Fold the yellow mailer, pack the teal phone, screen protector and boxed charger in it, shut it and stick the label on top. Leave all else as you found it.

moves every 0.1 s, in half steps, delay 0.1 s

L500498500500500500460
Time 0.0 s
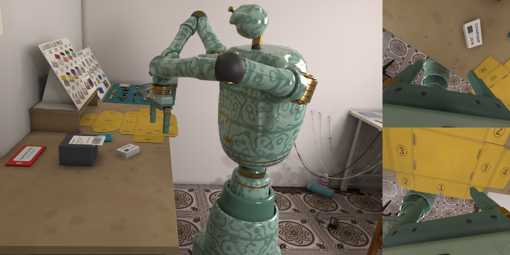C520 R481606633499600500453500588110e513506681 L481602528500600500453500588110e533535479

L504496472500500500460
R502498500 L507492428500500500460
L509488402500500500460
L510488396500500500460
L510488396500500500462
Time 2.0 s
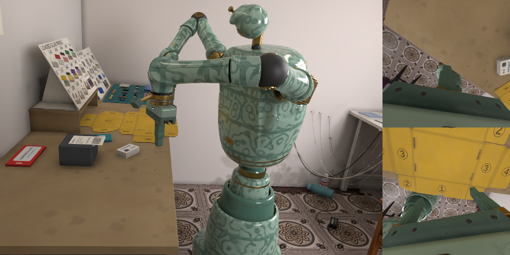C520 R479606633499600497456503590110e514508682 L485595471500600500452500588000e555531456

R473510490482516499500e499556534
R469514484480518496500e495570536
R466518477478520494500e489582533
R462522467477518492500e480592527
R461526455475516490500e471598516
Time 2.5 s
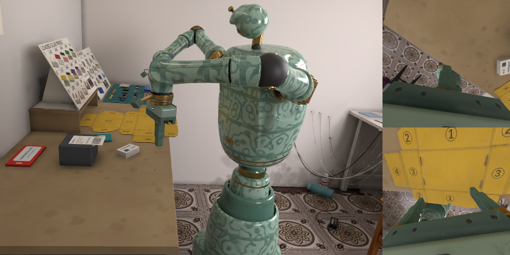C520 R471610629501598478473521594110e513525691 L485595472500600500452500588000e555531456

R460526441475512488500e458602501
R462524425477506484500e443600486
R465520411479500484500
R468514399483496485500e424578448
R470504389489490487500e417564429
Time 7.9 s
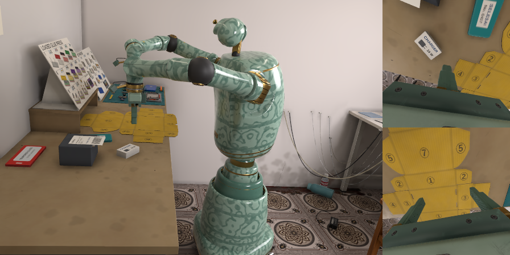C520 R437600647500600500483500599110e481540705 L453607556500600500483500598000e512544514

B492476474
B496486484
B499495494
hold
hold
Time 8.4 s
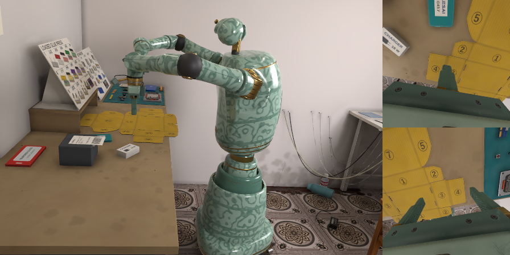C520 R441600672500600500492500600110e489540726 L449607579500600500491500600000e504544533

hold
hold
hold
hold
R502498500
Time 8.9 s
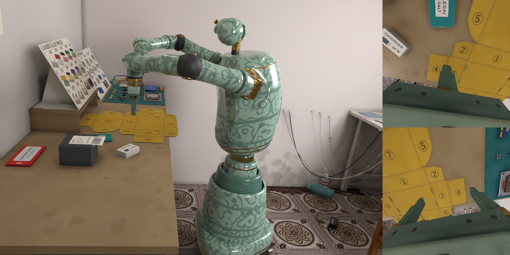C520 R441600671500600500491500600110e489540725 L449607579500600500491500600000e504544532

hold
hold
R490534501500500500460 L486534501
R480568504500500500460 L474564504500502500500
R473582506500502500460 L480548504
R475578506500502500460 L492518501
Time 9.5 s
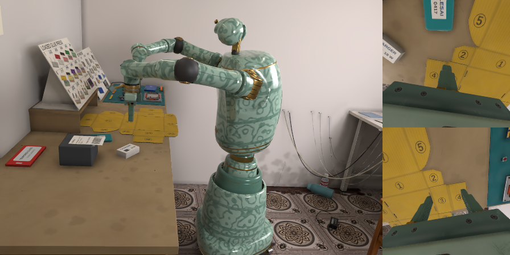C520 R438610672501600500492500600057e488544724 L445616579501600500492500600000e502548534

R482570505500500502460 L492528501
R484566503500500502471 L482554503
R488560503 L482560503
R494548502 L490550501
R498532500 L498534500
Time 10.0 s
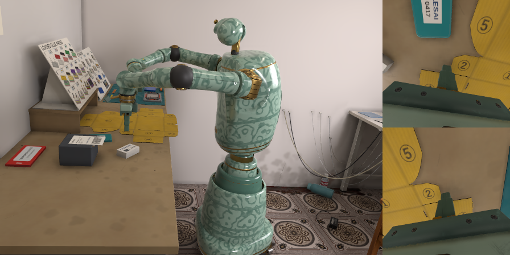C520 R433629673500600500492500600000e484555722 L441628580501600500492500600000e499555538

R502522500 L502522500
R502516500 L502518500
R502514500 L502516500
R501508492 L499508508
R499504484 L495504514
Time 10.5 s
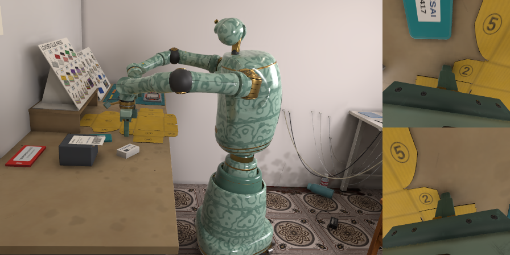C520 R433634673500600500492500600000e483559721 L441633580500600500492500600000e498559538

R481504483 L479504514500502500500
R463504489 L462504505
R469502492 L470504504
R485500493 L486502505
R494496494 L494496506
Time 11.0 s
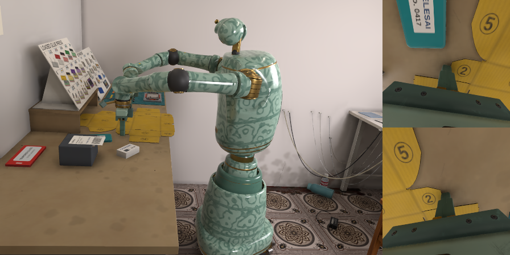C520 R428634671500600501492499600000e482560715 L436633581501600499492501600000e495560544

R499488492 L496490506
R503476490 L499476508
R505466488 L501464512
R505462482 L500462520
R504464480 L500466522
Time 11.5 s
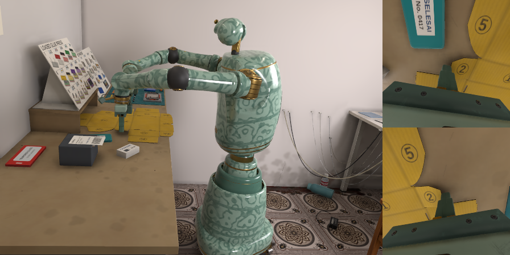C520 R428629670500600501493499600000e482558715 L435628582500600499492501600000e495558544

R503478482 L501478518
R503494492 L501494508
R501504510 L503504492
R500512522 L504512478
R498526522 L504526478
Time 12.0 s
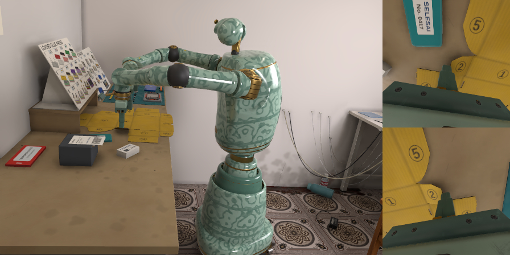C520 R428626670500600500492500600000e482555715 L435625582500600500492500600000e495555545

R501540514 L503540486
R500538506 L501538492
R500526502 L502526498
R502510500 L502510500
hold
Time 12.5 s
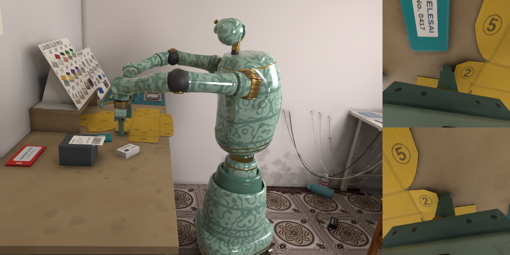C520 R427634672500600500492500600000e482560716 L436633579500600500492500600000e496560542

hold
R505500490 L503500510
R507496483498500498500 L502496520
R505488482492500497500 L500488520508500501500
R503478488484500499500 L501478512516500501500
R503472484474500498500 L501474514524500502500
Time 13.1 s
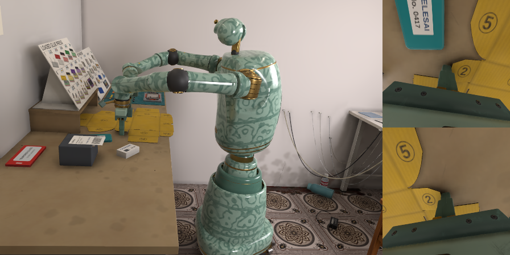C520 R428633670500600498493502600000e482560716 L436632582500600502492498600000e496560543

R504472480470500498500 L500472520530500502500
R504472474468500498500 L500472528534500503500
R505474464470500498500 L499474536530500502500
R506478448 L498478552518500501500
R505482438498500500500 L495482564502500500500
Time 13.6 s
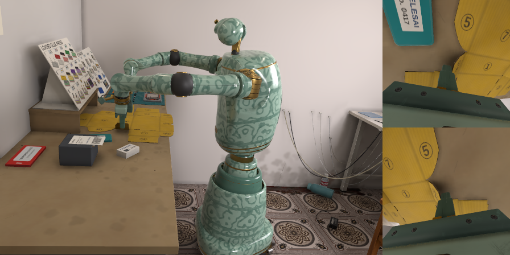C520 R429626664502596472493528596000e484562723 L436625587498596528493472596000e499562536

R505494428512500501500 L492494574488500499500
R508510424520500502500 L494510576478500498500
R507526438518500501500 L495524562482500499500
R505530456 L497530544492500501500
R504528474502500502500 L500528526
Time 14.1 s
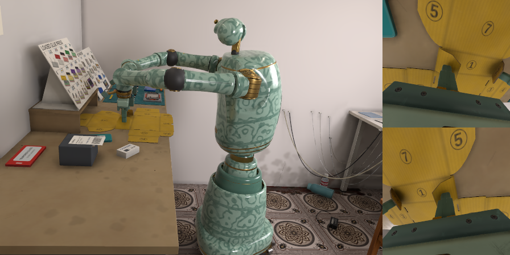C520 R430626646502598481493519598000e480561707 L434625606499598518492482598000e492561553

R503522486 L501522514
R500514494 L502514506
R500510498500500500500 L502510502
hold
hold
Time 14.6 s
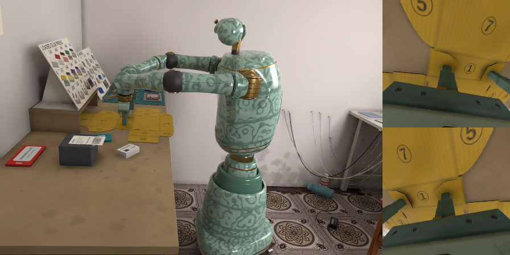C520 R430631642501598482493518598000e479564703 L434631610498598517492483598000e491564556

R503460510504500500500 L505460490496500498500
R508418525508500501500 L512418479492500497500
R523406544510500501500 L529406462490500499500
R544424560512500501500 L552424448488502499500
R563458565510500501500 L572456445490502499500
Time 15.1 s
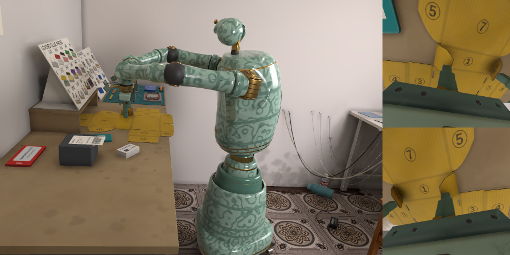C520 R432618647501599487493513599000e480554707 L437617605499599512492488599000e493554552

R581484562508500499500 L590484453492500497500
R594498559508500499500 L602498458494500498500
R598504558508500499500 L605504460494500498500
R596506557506500498500 L605506460494500498500
R594510555506500498500 L601510462494500498500
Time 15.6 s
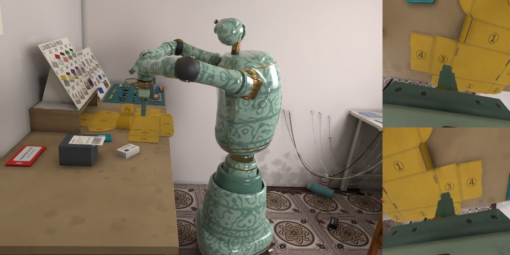C520 R454613664499600495493505600000e489547729 L461612592499600505493495600000e504546532

R590524553506500498500 L597522465494500498500
R579540546506500498500 L585540468494500498500
R548560528 L552560480
R517570509 L521570492
R504562502 L504562498
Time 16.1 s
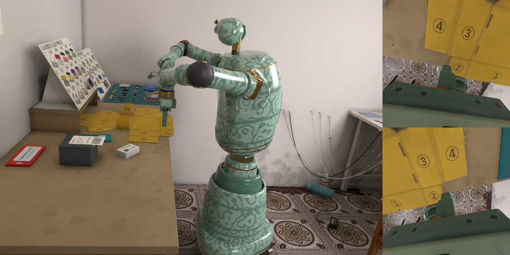C520 R475622676499600500493500600000e497550743 L483621583499600500493500600000e513550520

R502546500 L502546500
R502530500 L502530500
R502518498 L502518502
R501508492 L499506508
R501502484 L499502514
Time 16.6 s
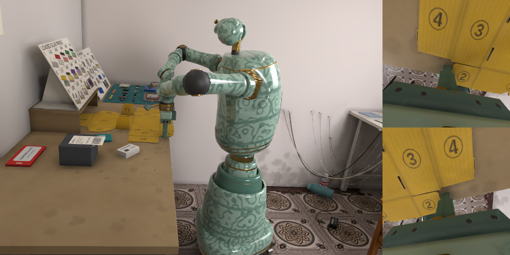C520 R475634676500600500493500600000e495556742 L484633583500600500493500600000e511556520

R501502484 L499500512
R501498492 L500498506
R501494492 L500492506
R501488492 L500486506
R503474490 L499476510
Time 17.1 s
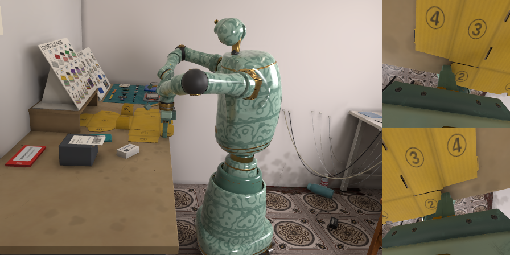C520 R475634674500600501493499600000e494556740 L483633584500600499492501600000e510556522

R503466488 L499466514
R503464482 L499462518
R502466480 L498466520
R501480484 L499480516
R500494494 L500496506
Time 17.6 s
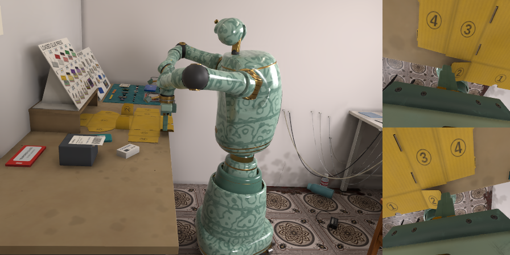C520 R476625672500600501493499600000e494551739 L483624587500600499493501600000e510551523

R499504510 L501506490
R498512522 L502512476
R500526522 L504526478
R501540514 L505540486
R500538506 L502538494
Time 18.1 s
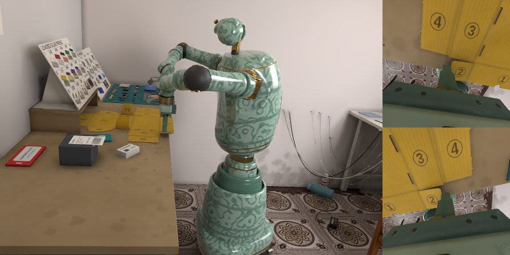C520 R475628675500600500493500600000e495553742 L483627584500600500493500600000e512553520

R500526502 L500526498
R502512500 L502512500
L502502500
hold
hold
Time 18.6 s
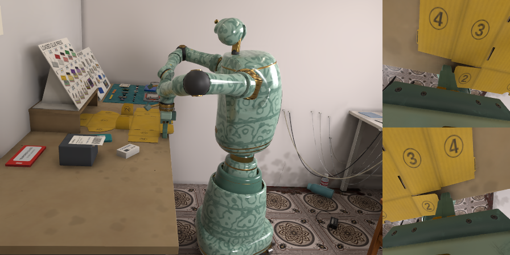C520 R475634676500600500493500600000e495556742 L483633583500600500493500600000e512556520

R503500492 L501498510
R505496484498500500500 L501494518502498500500
R503488484492500499500 L499486516508498501500
R503478488484500499500 L501480510516500501500
R503474486476500498500 L499474512524500502500
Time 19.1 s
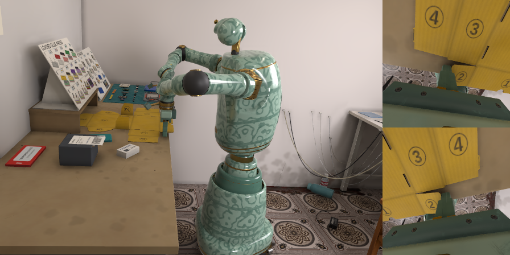C520 R476632674500600496493504600000e495556742 L483631586500600504492496600000e511556520

R504472480470500498500 L499472518530500502500
R502472474468500498500 L498474526532500504500
R503474466470500498500 L497476534530500502500
R504480452 L496480548
R505484438498500500500 L493482562500500500500
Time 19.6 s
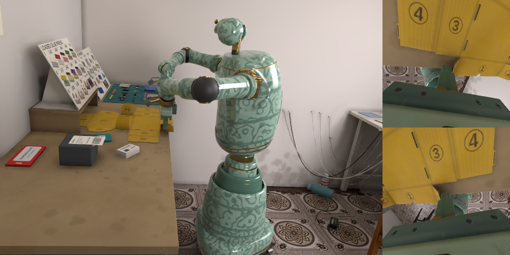C520 R476625667502596471493529595000e501560749 L483624592498596529492470595000e519560513

R505496428512500501500 L495496572488500499500
R508510426522500502500e435476403 L494510576480500498500
R507524438518500501500e449488410 L495524562484500501500
R503532456 L497532544492500501500
R504528474502500502500 L500530526
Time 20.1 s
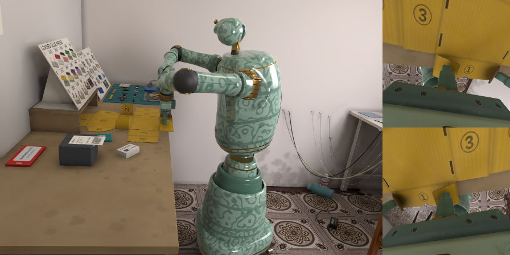C520 R478628648502598483493518598000e487556729 L481627610499598518492482598000e502557531

R503520488 L501522514
R500514494 L502514506
R500510498 L502510502
hold
R500506500
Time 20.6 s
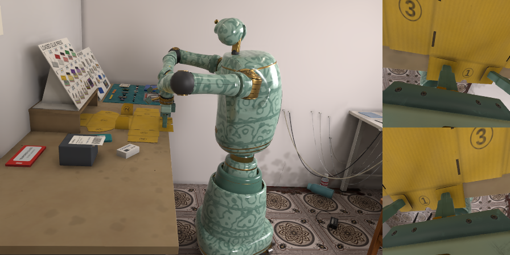C520 R478632646501599483493517598000e485559725 L481631613498598517492483598000e499560535

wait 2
R500482500502512498540 L500482500498500498500
R498456502504524496540 L498456500496500498500
R498434504506532494540 L498434496494500500500
R500430506506534494540 L503428492492500499500
R494448502504534496535 L505446488492502495500
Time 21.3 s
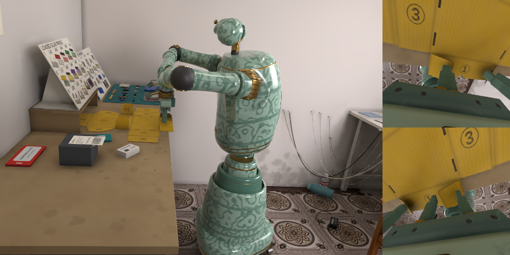C520 R477623646501599486509514599045e485554725 L481623613499599515492485599000e500554536

R486468495500534496500 L509470487494502494500
R483482489498534494500 L513480487497500492500
R483488487496532494500 L515482487497500492500
R481496485496532494500 L519486487495500492500
R477500482496532494500 L525490490495500492500
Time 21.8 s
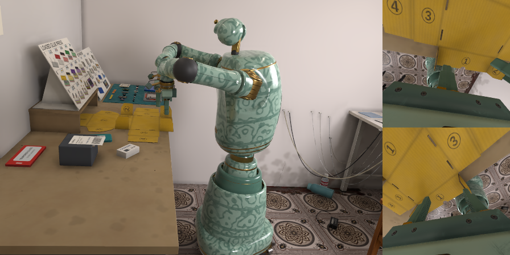C520 R474614645502599486541513590080e485551723 L483613609505599510492491599000e501548535

R475504480496532494500 L529494492497500492500
R477504480494534496500 L531498494498502494500
R477504480494534496500 L530500496498502494500
R475504480494532494500 L530502498498500494500
R475506480496532494500 L530502498498500496500
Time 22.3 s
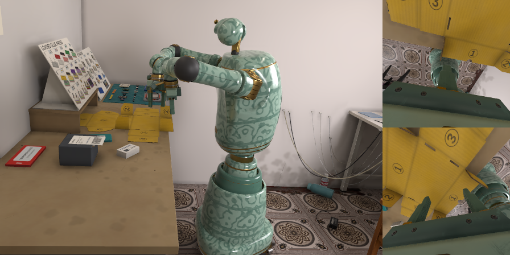C520 R467615639502598481568513572080e484555720 L491612607512599506493494600000e502547534

R479508480496532494500 L530502498498500496500
R483514481496532494500 L530502498498500496500
R485518481498532494500 L530502498498500494500
R485520481498532494500 L530502498498500494500
R487520481499532492500 L530502498498500496500
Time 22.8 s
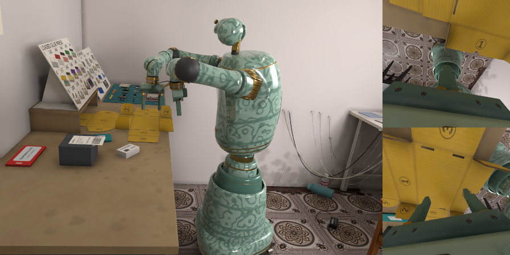C520 R461619634502597477588509547080e482559715 L499613607516599505492496600000e503548533

R489520481499534492500 L530502498498500496500e502494498
R489522481499534492500 L530504498498500496500
R487524483498532494500 L530504498498500496500
R489528483498530494500 L530504498498500494500
R493532487498520496500 L528506498
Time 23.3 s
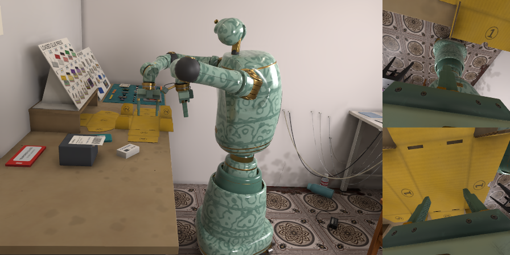C520 R457625629502597475599502517080e480565710 L507614606520598503492499600000e503547533

R496536496498508498500 L526510498498500496500
R500528500500502500500 L520514498498500496500
R502516500 L514518499
R510506501 L508520499500500498500
R522506502 L502520498
